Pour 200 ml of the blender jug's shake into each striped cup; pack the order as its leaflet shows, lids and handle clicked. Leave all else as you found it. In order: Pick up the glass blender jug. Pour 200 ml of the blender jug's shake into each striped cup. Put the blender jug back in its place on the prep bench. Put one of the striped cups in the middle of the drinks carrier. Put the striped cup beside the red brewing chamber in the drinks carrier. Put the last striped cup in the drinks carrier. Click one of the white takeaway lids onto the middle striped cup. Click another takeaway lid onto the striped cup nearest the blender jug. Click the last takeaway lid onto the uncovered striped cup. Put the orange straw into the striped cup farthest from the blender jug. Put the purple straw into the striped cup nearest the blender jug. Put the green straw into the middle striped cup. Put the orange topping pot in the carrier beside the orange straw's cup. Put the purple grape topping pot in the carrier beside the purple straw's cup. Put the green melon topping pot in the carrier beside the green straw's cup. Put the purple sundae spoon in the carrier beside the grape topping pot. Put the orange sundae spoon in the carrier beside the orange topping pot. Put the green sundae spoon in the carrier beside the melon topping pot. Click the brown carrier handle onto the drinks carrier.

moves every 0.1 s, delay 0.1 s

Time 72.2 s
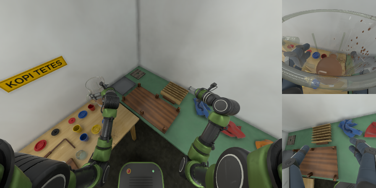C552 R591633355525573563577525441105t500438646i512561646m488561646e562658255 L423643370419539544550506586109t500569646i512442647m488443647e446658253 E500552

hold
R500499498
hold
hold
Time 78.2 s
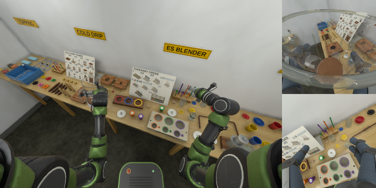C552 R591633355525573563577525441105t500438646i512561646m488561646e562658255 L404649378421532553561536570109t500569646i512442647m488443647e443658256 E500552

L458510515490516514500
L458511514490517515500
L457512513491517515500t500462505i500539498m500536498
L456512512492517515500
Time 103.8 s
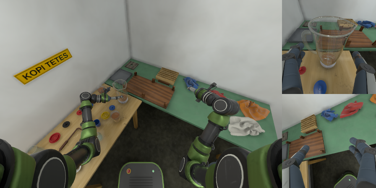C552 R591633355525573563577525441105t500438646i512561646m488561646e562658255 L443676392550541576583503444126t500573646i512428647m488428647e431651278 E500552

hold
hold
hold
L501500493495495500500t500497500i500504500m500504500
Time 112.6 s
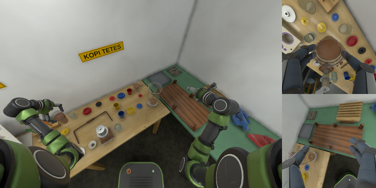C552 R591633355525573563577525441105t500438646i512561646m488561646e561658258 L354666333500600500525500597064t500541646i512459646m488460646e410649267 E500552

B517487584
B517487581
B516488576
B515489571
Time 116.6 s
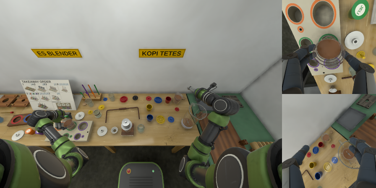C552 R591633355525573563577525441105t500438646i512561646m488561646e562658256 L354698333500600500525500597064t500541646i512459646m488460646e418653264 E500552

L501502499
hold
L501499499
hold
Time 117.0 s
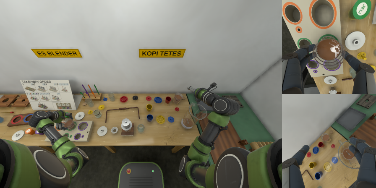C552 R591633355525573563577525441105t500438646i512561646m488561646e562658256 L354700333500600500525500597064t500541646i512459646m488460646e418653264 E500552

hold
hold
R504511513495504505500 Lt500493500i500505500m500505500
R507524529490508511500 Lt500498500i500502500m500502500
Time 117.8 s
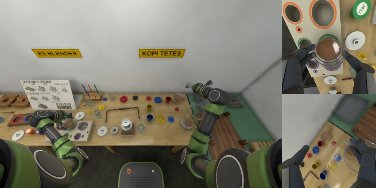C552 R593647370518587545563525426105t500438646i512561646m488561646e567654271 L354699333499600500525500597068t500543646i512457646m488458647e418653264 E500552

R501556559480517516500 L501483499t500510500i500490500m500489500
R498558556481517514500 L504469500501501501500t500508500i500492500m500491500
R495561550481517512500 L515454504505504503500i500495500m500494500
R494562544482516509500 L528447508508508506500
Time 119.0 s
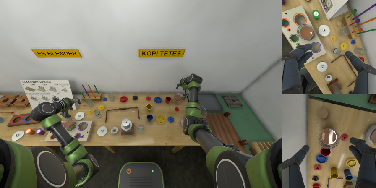C552 R590686401500600500527500404105t500438646i512561646m488561646e571637301 L385656345479590537556480580087t500552646i512449647m488448647e434658255 E500552

L550450517516515511500
L547453515515514510500
L538461512513511509500
L528471509510508506500
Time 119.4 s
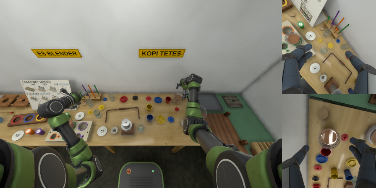C552 R590686401500600500527500404105t500438646i512561646m488561646e571637301 L402639352475579556572476565087t500552646i512449647m488448647e437658254 E500552

L516483505506505504500
hold
hold
hold
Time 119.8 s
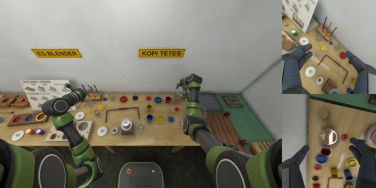C552 R590686401500600500527500404105t500438646i512561646m488561646e571637301 L408633354475573563576475560087t500552646i512449647m488448647e438658255 E500552

hold
hold
R499508499t500504500i500495500m500495500 Lt500505500i500495500m500496500
R499518499i500494500m500494500 Lt500510500i500490500m500491500
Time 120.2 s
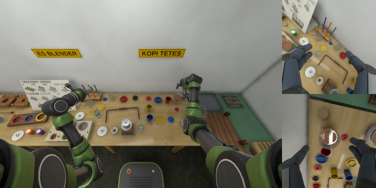C552 R590686401500600500527500404105t500438646i512561646m488561646e571637301 L408633354475573563576475559087t500553646i512449647m488448647e438658255 E500552

R498527499t500504500 Li500491500
R499530499t500504500i500494500m500494500
R499528499t500505500i500494500m500494500
R500524499i500494500m500494500
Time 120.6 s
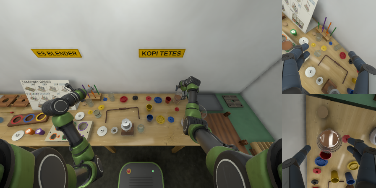C552 R590695401500600500527500404093t500443646i512554646m488554646e571637301 L408633354475573563576475559105t500562646i512439647m488440647e438658255 E500552

R500517499t500505500i500494500m500494500
R500511499t500505500i500494500m500494500
Rt500505500i500494500m500494500
Rt500505500i500494500m500494500
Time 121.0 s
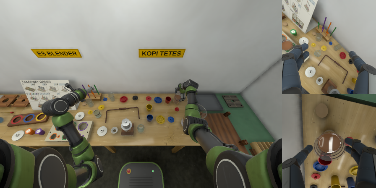C552 R590701401500600500527500404082t500448646i512548646m488548646e571637301 L408633354475573563576475559105t500562646i512439647m488440647e438658255 E500552

Rt500505500i500495500m500495500
Rt500505500i500495500m500495500
Rt500505500i500495500m500495500
Rt500505500i500500501m500500501
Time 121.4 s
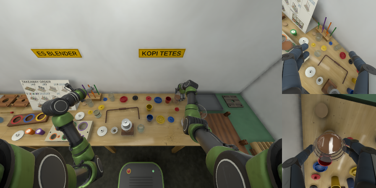C552 R590702401500600500527500404070t500455646i512542646m488542646e571637301 L408633354475573563576475559105t500562646i512439647m488440647e438658255 E500552

Rt500501500i500499500m500499500
Rt500504500i500496500m500496500
Rt500506499i500492499m500492499
Rt500508499i500491499m500491499
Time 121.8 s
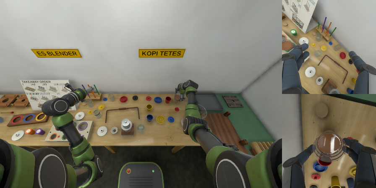C552 R590702401500600500527500404068t500457646i512541647m488541647e571637301 L408633354475573563576475559105t500562646i512439647m488440647e438658255 E500552

hold
R499496499t500509499i500491499m500491499
R499480499
R496462496
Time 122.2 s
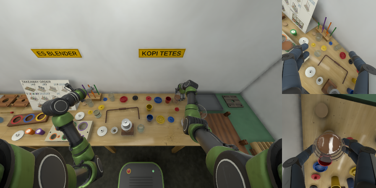C552 R590702401500600500527500404065t500457645i512540646m488540646e571637301 L408633354475573563576475559105t500562646i512439647m488440647e438658255 E500552

R485447486501497500500
R471444472500494500500
R457450459500491500500
R448458451499490500500
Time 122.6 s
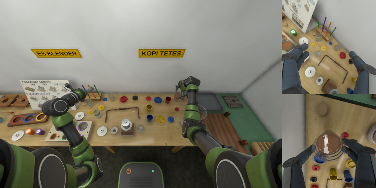C552 R584685396500600501531501405065t500458645i512539646m488539646e567643294 L408633354475573563576475559105t500562646i512439647m488440647e438658254 E500552

R444464446499489501500
R443466445499488501500
R443467445499488501500
R443468446499488500500
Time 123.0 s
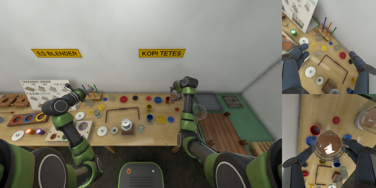C552 R565673378500600501543501410065t500458645i512539646m488539646e560650281 L408633354475573563576475559105t500562646i512439647m488440647e438658255 E500552

R442468446499488500500
R442467446499488500500
R442467446499488501500
R443467446499488501500
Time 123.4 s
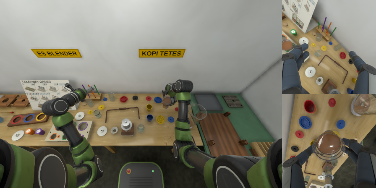C552 R546662360501600501555500417065t500458645i512539646m488539646e554654272 L408633354475573563576475559105t500562646i512439647m488440647e438658255 E500552

R443467446499488501500
R444468447499488501500
R450472452499489501500
R459477461499491500500
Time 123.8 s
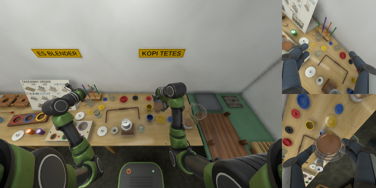C552 R526651342500600501566500425065t500458645i512539646m488539646e549655268 L408633354475573563576475559105t500562646i512439647m488440647e438658255 E500552

R474485475
hold
R497497496
R500498499500499501500
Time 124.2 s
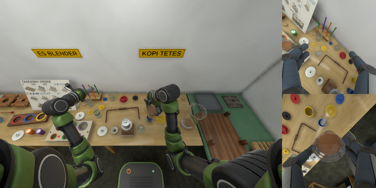C552 R518646334501600500571500429065t500458645i512539646m488539646e547655268 L408633354475573563576475559105t500562646i512439647m488440647e438658255 E500552

hold
hold
hold
R501499499 B500501500
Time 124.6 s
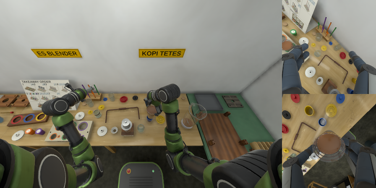C552 R518646334500600500571500430065t500458645i512539646m488539646e547655268 L408633354475573563576475559105t500562646i512439647m488440647e438658255 E500552

B500505500
B500512500
B500520500
B500527500
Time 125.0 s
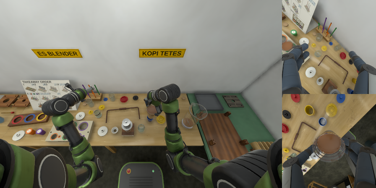C552 R517646334499600500571500430065t500458645i512539646m488539646e545655268 L407633354475573563576475559105t500562646i512439647m488440647e435658255 E500552

B500534500
B499540500
L499500499 B499546500
B500551501
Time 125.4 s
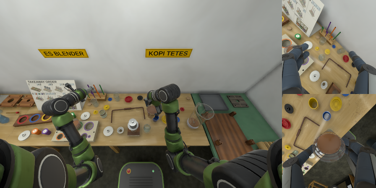C552 R518646334500600500571500430065t500458645i512539646m488539646e544655268 L408633354475573563576475559105t500562646i512439647m488440647e435658255 E500552

B500556501
B500560500
B499564500
B499567500
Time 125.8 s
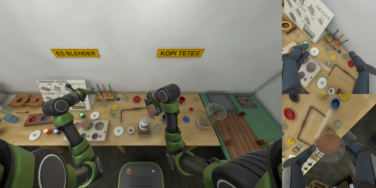C552 R518646334500600500571500430065t500458645i512539646m488539646e543655268 L408633354475573563576475559105t500562646i512439647m488440647e434658255 E500552

B499569500
B500570500
B500571501
B500571501
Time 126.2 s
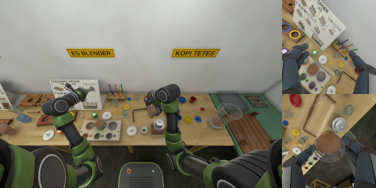C552 R518646334500600500571500430065t500458645i512539646m488539646e544655268 L408633354475573563576475559105t500562646i512439647m488440647e434658255 E500552

B499570500
B499568500
B499565500
B500562500
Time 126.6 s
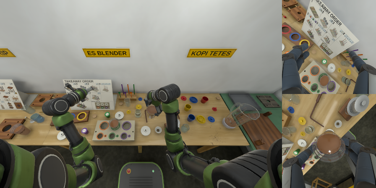C552 R518646334500600500571500430065t500458645i512539646m488539646e548655268 L408634354475573563576475559105t500562646i512439647m488440647e438658255 E500552

B500559500
B500554500
B500549500
B500543500
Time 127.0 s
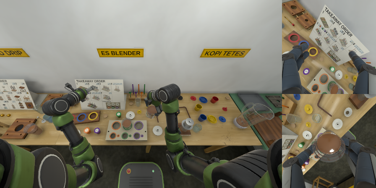C552 R518646334500600500571500430065t500458645i512539646m488539646e546655268 L409634354475574563576475559105t500562646i512439647m488440647e437658255 E500552

B499538501
B499531501
B500524500
B500516500
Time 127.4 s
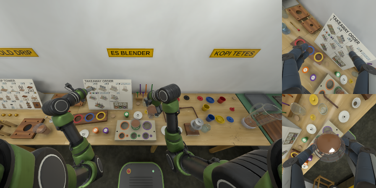C552 R518646334500600500571500430065t500458645i512539646m488539646e547655268 L409634354475573563576475559105t500562646i512439647m488440647e438658255 E500552

B500509500
hold
hold
hold
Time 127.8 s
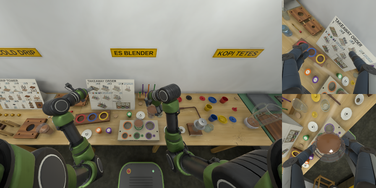C552 R518646334500600500571500430065t500458645i512539646m488539646e548655268 L409634354475573563576475559105t500562646i512439647m488440647e439658255 E500552

hold
hold
R499516499
R500535499
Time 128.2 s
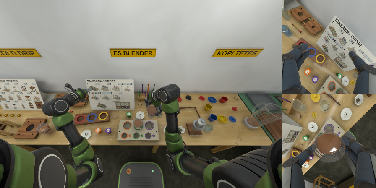C552 R518646334500600500571500430065t500458645i512539646m488539646e548655267 L408633354475573563576475559105t500562646i512439647m488440647e438658255 E500552

R501557498
R502568498
R501573498
R501571498
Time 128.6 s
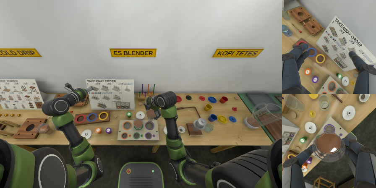C552 R518665335500600500571500430065t500458645i512539646m488539646e552658252 L408633354475573563576475559105t500562646i512439647m488440647e438658255 E500552

R500559498
R500544498
R500525499
hold
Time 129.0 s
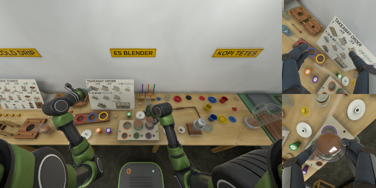C552 R518685334500600500571500430065t500458645i512539646m488539646e555659244 L408633354475573563576475559105t500562646i512439647m488440647e438658255 E500552

hold
hold
hold
hold
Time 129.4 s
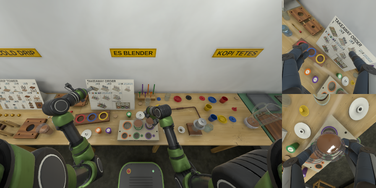C552 R518687334500600500571500430065t500458645i512539646m488539646e555659244 L408633354475573563576475559105t500562646i512439647m488440647e438658255 E500552

hold
hold
hold
R501498500
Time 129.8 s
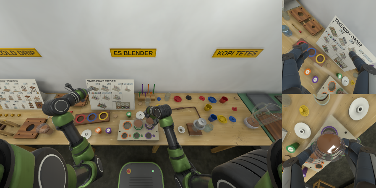C552 R518687334500600500571500430065t500458645i512539646m488539646e555659244 L408633354475573563576475559105t500562646i512439647m488440647e438658255 E500552

hold
hold
R501499499
hold
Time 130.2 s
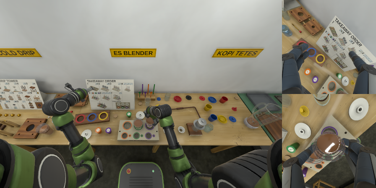C552 R518687335500600500571500430065t500458645i512539646m488539646e555659244 L408633354475573563576475559105t500562646i512439647m488440647e438658255 E500552

hold
R501504499
R501508498
R501512498
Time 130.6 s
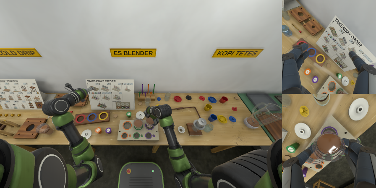C552 R518688335500600500571500430065t500458645i512539646m488539646e555659243 L408633354475573563576475559105t500562646i512439647m488440647e438658255 E500552

R501513498
R501515499
R501517499
R501518499
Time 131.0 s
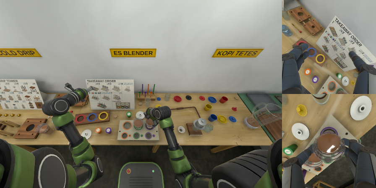C552 R518693334500600500571500430065t500458645i512539646m488539646e555659242 L408633354475573563576475559105t500562646i512439647m488440647e438658255 E500552

R500517499
R500514499
R500510499
R501506499
